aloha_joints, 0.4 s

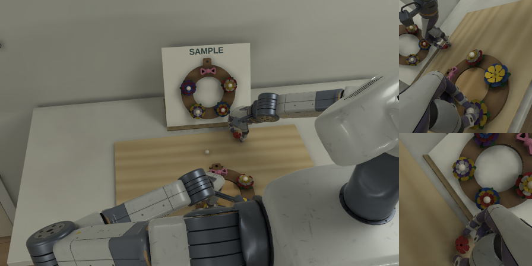R joints 82 11 -114 65 -121 36 -124, 673 6 24, 0 0 -100, 92 39 0, 22, tips 15 21 124, 15 73 125, 6 43 74, -10 40 66, -21 39 60. L joints 32 59 -66 135 26 -63 46, 386 146 56, 0 0 -100, -86 50 0, 1, tips 15 -35 124, 16 -58 126, 7 -44 67, -10 -42 59, -21 -41 53. Torso joints 769. Base. Camera -257 317 1006, 69 -13 -71, -16 -99 3
[0.567, 1.029, -1.147, 2.364, 0.454, -1.094, 0.806, 0.01, 0.015, -0.035, 0.124, 0.016, -0.058, 0.126, 0.007, -0.044, 0.067, -0.010, -0.042, 0.059, -0.021, -0.041, 0.053, 1.424, 0.192, -1.991, 1.138, -2.107, 0.621, -2.172, 0.23, 0.015, 0.021, 0.124, 0.015, 0.073, 0.125, 0.006, 0.043, 0.074, -0.010, 0.040, 0.066, -0.021, 0.039, 0.060, 0.769, 0.000, 0.000, 0.000]

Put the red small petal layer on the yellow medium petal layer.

[0.566, 1.029, -1.147, 2.362, 0.453, -1.092, 0.806, 0.08, 0.015, -0.031, 0.124, 0.016, -0.063, 0.126, 0.007, -0.044, 0.067, -0.011, -0.042, 0.059, -0.021, -0.040, 0.053, 1.424, 0.192, -1.990, 1.138, -2.106, 0.621, -2.173, 0.13, 0.015, 0.027, 0.124, 0.015, 0.065, 0.126, 0.006, 0.044, 0.074, -0.010, 0.040, 0.066, -0.021, 0.040, 0.059, 0.768, 0.000, 0.000, 0.000]
